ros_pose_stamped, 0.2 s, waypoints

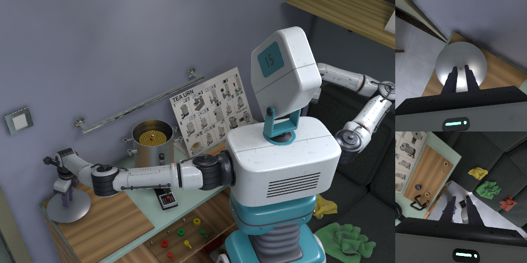R 370 -241 289, 0 0 -100, -61 -79 0, 32. L 385 715 47, 8 15 -98, 88 -48 0, 23. Base. Camera -824 520 1384, 73 -21 -65, -26 -97 1
right_pose: {position: {x: 0.3698, y: -0.2408, z: 0.2885}, orientation: {x: -0.947, y: 0.322, z: 0.000, w: 0.001}}
right_gripper: {position: 0.0325}
left_pose: {position: {x: 0.3846, y: 0.7151, z: 0.0467}, orientation: {x: -0.857, y: -0.508, z: -0.075, w: 0.044}}
left_gripper: {position: 0.0230}
base: {forward: 0.0000, left: 0.0000, turn_left: 0.000}

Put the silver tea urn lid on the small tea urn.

right_pose: {position: {x: 0.3697, y: -0.2409, z: 0.2885}, orientation: {x: -0.947, y: 0.322, z: 0.000, w: 0.001}}
left_pose: {position: {x: 0.3846, y: 0.7151, z: 0.0447}, orientation: {x: -0.857, y: -0.508, z: -0.075, w: 0.044}}
base: {forward: -0.0001, left: 0.0000, turn_left: 0.000}
